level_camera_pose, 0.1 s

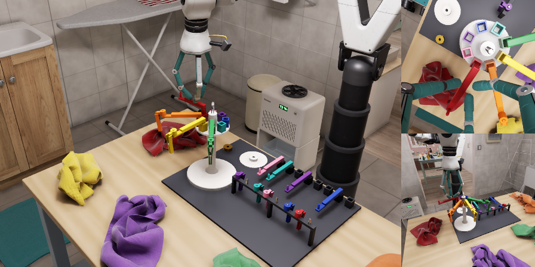R -17 554 1059, -2 100 7, -75 3 -67, 18, tips 0 -19 199, 10 9 198, -12 8 198. Base. Camera 803, 0 54 84, 100 0 0
R496639515498600507425503433018t500500500i500500500m500500500 B500500500

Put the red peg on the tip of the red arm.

R502630505498600507424503435038t500492500i511504501m491504501
